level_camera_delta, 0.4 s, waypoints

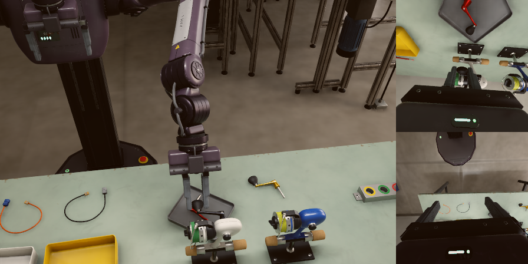R -330 499 798, 0 100 0, 98 0 19, 110. L -2 693 490, 7 80 -60, 99 0 12, 26. Camera 834, 0 70 72, 100 0 0

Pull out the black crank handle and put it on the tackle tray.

R500500500500500500500 L494502551500503500474
